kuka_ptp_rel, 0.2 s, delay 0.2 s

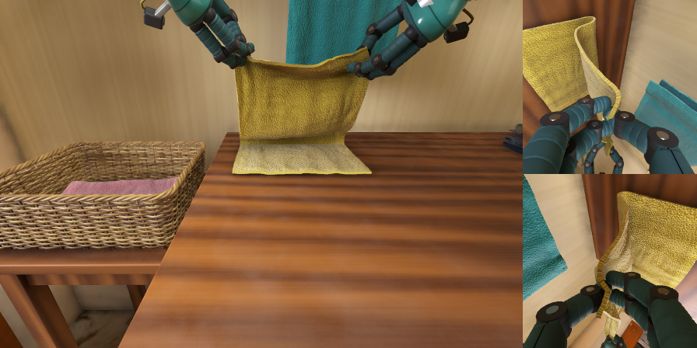R joints 82 73 -46 101 -96 47 33, 647 -168 960, 56 53 -63, -74 -2 -67, 0, tips 0 -6 146, 12 4 146, -12 5 147. L joints 96 60 -57 104 -112 51 58, 636 31 980, 56 -55 -62, 74 0 67, 0, tips 0 1 145, 12 -7 147, -12 5 142. Torso joints 398. Base. Head 0 24. Camera 190 0 958, 91 0 -41, 0 -100 0

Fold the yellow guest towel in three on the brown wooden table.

R: PTP_REL {A1 -0.76, A2 1.88, A3 -2.57, A4 3.02, A5 -0.94, A6 -1.69, A7 2.36}
L: PTP_REL {A1 -2.28, A2 0.53, A3 -0.46, A4 3.42, A5 -2.41, A6 0.03, A7 3.28}
SET_torso({t1 1.9})
